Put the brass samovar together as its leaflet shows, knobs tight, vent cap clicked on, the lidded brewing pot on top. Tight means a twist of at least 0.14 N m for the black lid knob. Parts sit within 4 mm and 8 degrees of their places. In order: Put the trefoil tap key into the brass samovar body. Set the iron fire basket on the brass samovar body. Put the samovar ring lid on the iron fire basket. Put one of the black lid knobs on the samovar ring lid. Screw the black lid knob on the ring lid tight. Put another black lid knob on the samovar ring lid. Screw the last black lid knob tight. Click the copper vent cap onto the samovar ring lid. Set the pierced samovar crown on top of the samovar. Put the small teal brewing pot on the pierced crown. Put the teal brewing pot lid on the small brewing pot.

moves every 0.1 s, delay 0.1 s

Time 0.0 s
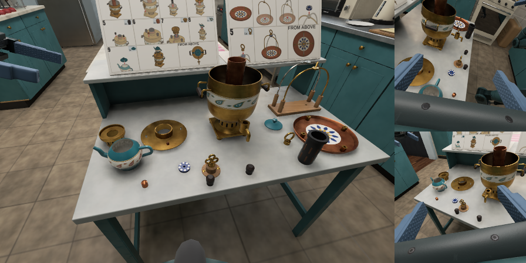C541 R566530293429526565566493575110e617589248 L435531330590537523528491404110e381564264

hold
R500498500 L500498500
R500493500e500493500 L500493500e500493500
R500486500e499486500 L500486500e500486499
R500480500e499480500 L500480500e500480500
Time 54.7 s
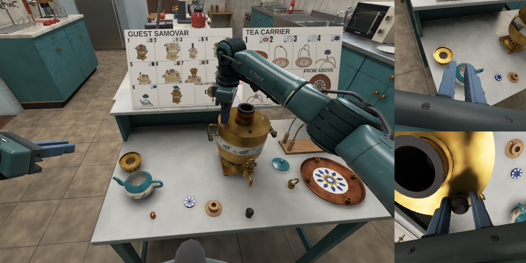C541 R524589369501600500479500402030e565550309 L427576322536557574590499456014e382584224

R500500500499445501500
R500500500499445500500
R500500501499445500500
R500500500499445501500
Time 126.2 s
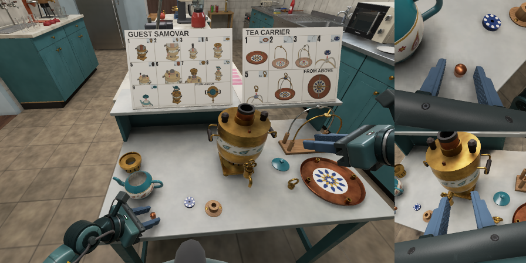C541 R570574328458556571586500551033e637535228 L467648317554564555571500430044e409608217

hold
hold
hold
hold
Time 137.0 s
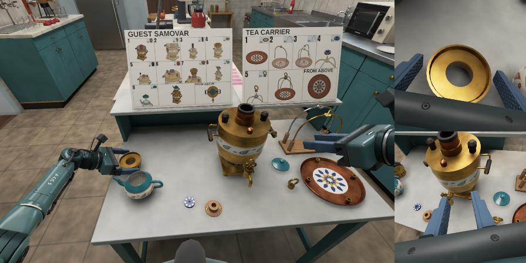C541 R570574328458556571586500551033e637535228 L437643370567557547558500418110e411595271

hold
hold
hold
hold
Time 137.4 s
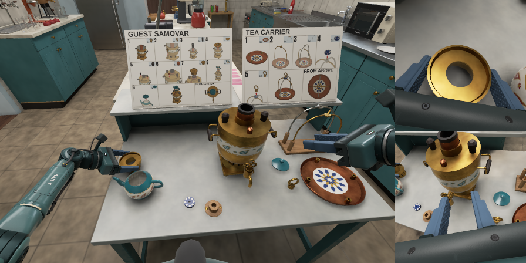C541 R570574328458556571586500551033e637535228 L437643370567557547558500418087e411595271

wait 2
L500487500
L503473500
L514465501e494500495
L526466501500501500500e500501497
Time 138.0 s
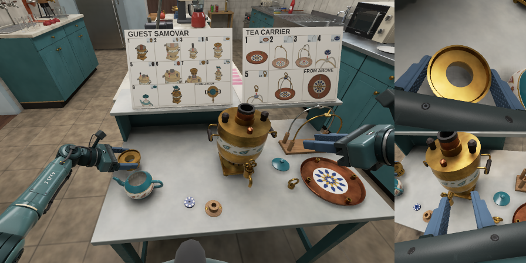C541 R570574328458556571586500551033e637535228 L438637370567557547558500418087e408594270

L537466502500502500500e502500501
L541466502e504500504
L543465501501502500500
L543465501
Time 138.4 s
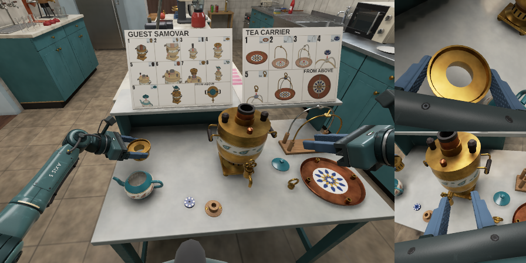C541 R570574328458557571586500551033e637535228 L452622370568557546556500417087e409594270

L543465502500501499500
L544465502500502499500
L543465501
L543466501500502500500
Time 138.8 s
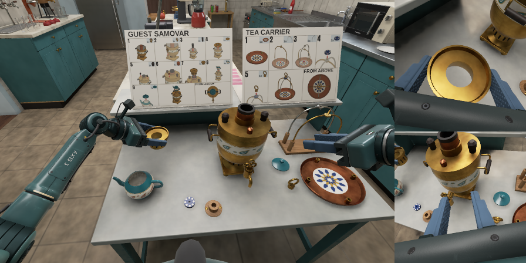C541 R570574328458556571586500551033e637535228 L471607371569557545554500416087e413592275

L543466501e521491520
L544465502500501500500e524490520
L543466501500502500500
L543465501
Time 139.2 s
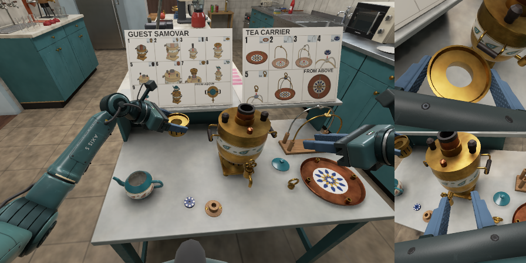C541 R570574328458556571586500551033e637535228 L490593371570557543553500415087e422588284

L543465502
L544465502500501499500
L544465501500502499500
L543467501
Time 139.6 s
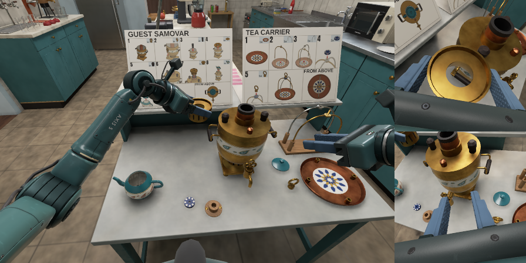C541 R570574328458556571586500551033e637535228 L509578372571557541551499414087e433580293

L544473501501500500500e534480513
L546481501501498500500
L549493500500494500500
L547502499500492500500
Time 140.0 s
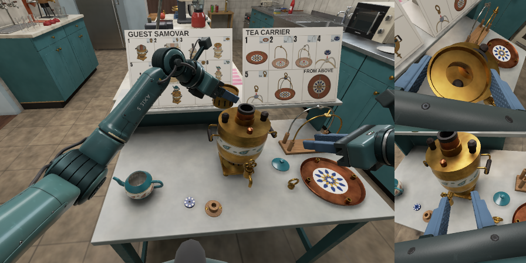C541 R570574328458556571586500551033e637535228 L528566373571557542551500414087e447571299

L530504499
L510502499501498500500
hold
hold
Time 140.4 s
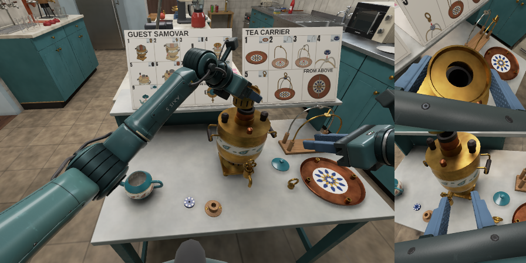C541 R570574328458556571586500551033e637535228 L541567372568557547557500418087e456569299

hold
hold
L508503502
L514507502499500499500
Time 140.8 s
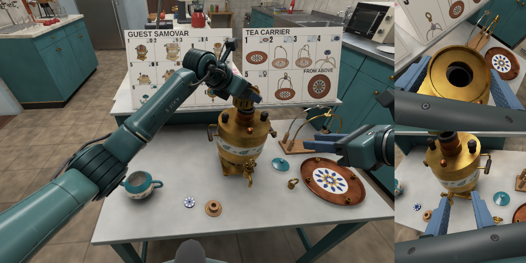C541 R570574328458556571586500551033e637535228 L541567372567557547557500418087e456569299

L511509501
L503509500
L500508500
L500507500
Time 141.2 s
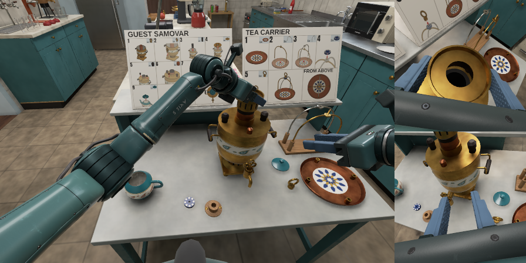C541 R570574328458556571586500551033e637535228 L545571373568557547557499418087e459569298

L500504500
hold
hold
hold
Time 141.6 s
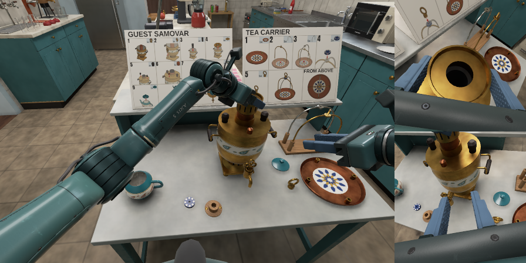C541 R570574328458556571586500551033e637535228 L545573373568557547557499418087e459570298

L500501500
L500503500
L500504500
L500504500
L500505500
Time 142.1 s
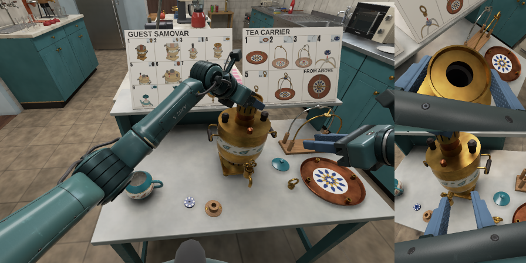C541 R570574328458556571586500551033e637535228 L545574373568557547557499418087e458571298

L500505500
L500505500
L500505500
L500504500
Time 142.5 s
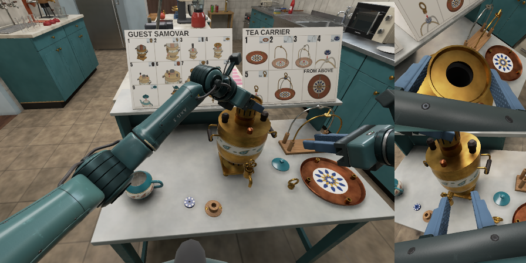C541 R570574328458556571586500551033e637535228 L545576373568557547557499418087e458572297

L500504500
L500505499
L500505499
L500503500
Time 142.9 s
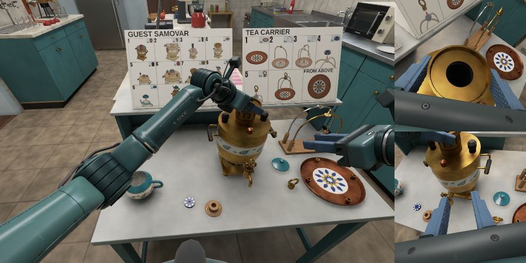C541 R570574328458556571586500551033e637535228 L545578373568557547557499418087e458573297

hold
hold
L500502500500500500515
hold
hold
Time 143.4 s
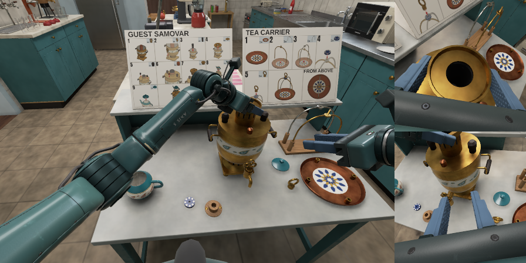C541 R570574328458556571586500551033e637535228 L545579373568556547557499418092e458573297

L500499500
hold
hold
hold
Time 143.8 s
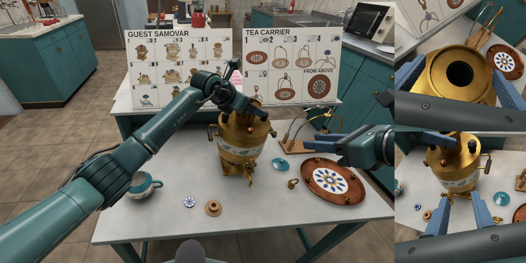C541 R570574328458556571586500551033e637535228 L545579373568556547557499418102e458574297

R478503507499494500500 L495487496e498500501
R456507513498489499540 L488475492
R448510514498488499540 L479474490500499500500
R449512511498490499540 L472480487499499500500
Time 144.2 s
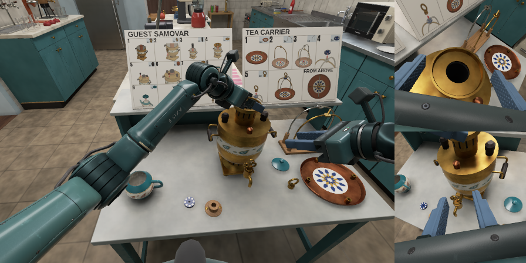C541 R558576331451558565580500560042e637540238 L542572371568556547557499418102e456573297

R450516506499491499540 L463487481499498500500
R450520502499492499540e484521545 L454493479498498500500
R451522500499493499540e481521542 L450495477498498501500
R451522499499494499536e478523540 L450495476498498501500
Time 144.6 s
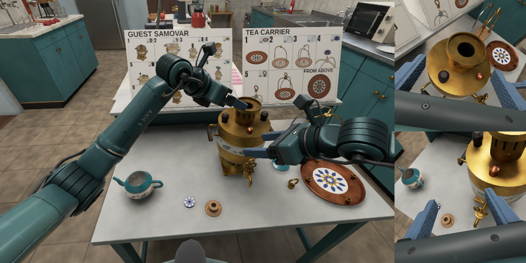C541 R537584334444560557572500569078e632550259 L525567363567557548560498420102e443578296

R452523499499494500500e474525538 L451496477498498500500e464513486
R452523499499494500500e471525535 L451496477498498500500e465512484
R452523499499494499500e468524533 L450496477498498500500
R452523499499494499500e466523530 L450495476498497501500
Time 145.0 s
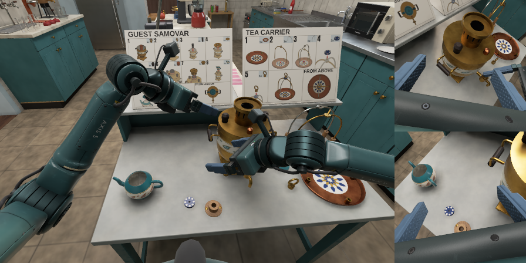C541 R515594333440562551565501576110e621561275 L503565352565558549562497422102e427583290

R452523499499494499500e464522527 L450496477498497501500
R453523500499494499500e462521524 L450497477498497500500
R453522501500495500500e461520521 L450500478499496500500
R452522501500496500500 L450502479499495500500
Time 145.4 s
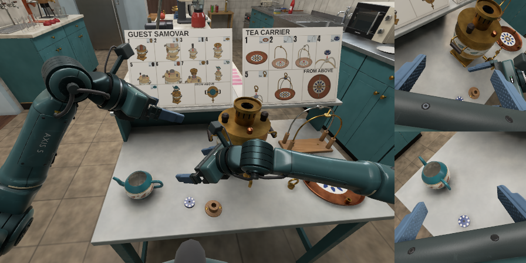C541 R495603334437563545558501581110e604570288 L482563342562560551566495425102e411585281

R452523502500497500500 L450505480500493501500
R454523504500498500500 L450508481500492501500
R454523505500498500500e455514509 L449510481501490500500e470505453
R454522505e454511507 L449512482502489500500e475507448
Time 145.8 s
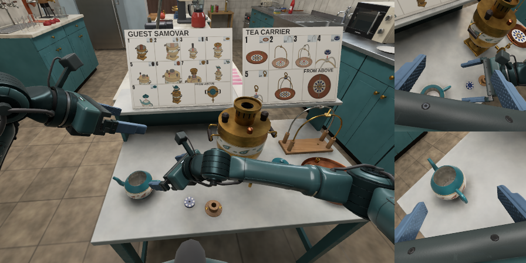C541 R474613335435563542555501584110e586579294 L460566334555560558574496433102e396587265

R453522506e452511504 L449515483502488501500e480507444
R457521506e455510500 L449516484502487501500e487508444
R474513504 L448517484502487501500e496510444
R492505502 L451516484502488501500e503512449
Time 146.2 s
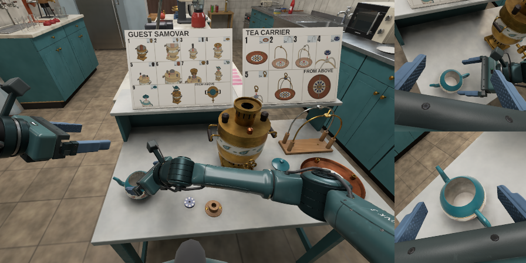C541 R454623337435564541554502584110e566584296 L438572326543558569585498448102e388590242

L470510489501492501500
L489504497
L498501501500499500500
hold
